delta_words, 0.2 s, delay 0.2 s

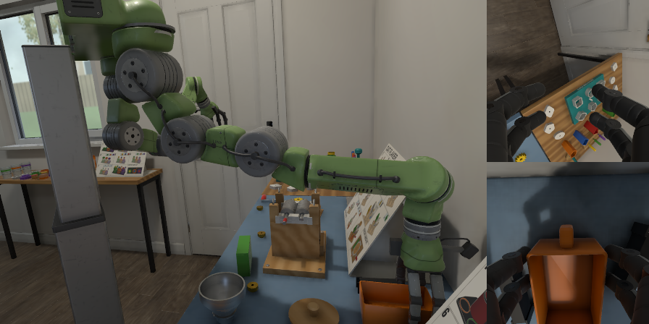R 312 428 526, -1 100 0, -27 0 -96, 80, tips 18 -48 147, 18 49 147, -18 49 147, -18 -49 147. L -129 146 1469, 32 81 50, 45 -59 67, 51, tips 19 34 146, 18 -33 147, -18 -34 146, -18 34 146. Base. Camera 466, -2 21 98, 100 8 0

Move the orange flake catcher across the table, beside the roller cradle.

R down 6 tipaway 0 close 27t500513498i500476497m500476497r500524497 L right 0 tipaway 0 open 1t500500500i500500500m500500500r500501500 B500500500
